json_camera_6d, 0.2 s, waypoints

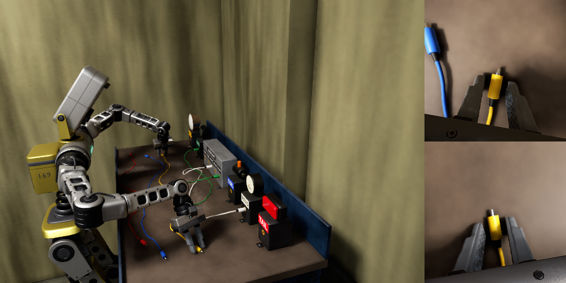R -51 358 1068, 32 95 -1, -75 25 -61, 28. L -301 79 1899, -13 74 66, 91 -17 37, 28. Base. Camera 699, -4 -94 -33
{"right": {"position": [-0.051, 0.358, 1.068], "rotation": [0.579, -0.205, -0.789, -0.749, 0.248, -0.614], "gripper": 0.028}, "left": {"position": [-0.301, 0.079, 1.899], "rotation": [-0.385, -0.653, 0.652, 0.913, -0.168, 0.371], "gripper": 0.028}, "base": [0.000, 0.000, 0.000]}

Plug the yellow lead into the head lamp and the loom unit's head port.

{"right": {"position": [-0.051, 0.357, 1.068], "rotation": [0.573, -0.204, -0.794, -0.755, 0.246, -0.608], "gripper": 0.000}, "left": {"position": [-0.301, 0.079, 1.899], "rotation": [-0.385, -0.653, 0.652, 0.913, -0.168, 0.371], "gripper": 0.000}, "base": [0.000, 0.000, 0.000]}
